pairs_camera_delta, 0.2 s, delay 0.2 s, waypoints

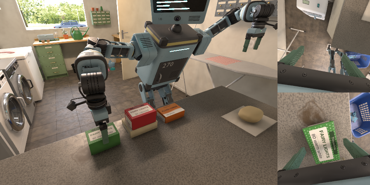R -149 152 575, 1 88 48, -45 -43 79, 110. L 708 -277 907, 2 88 48, -88 24 -40, 110. Camera 1376, -2 -88 -48

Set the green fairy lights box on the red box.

R: position x=+0 y=+39 z=+20 rotation rx=-0.2 ry=-0.9 rz=-0.6 | L: position x=+0 y=+0 z=+0
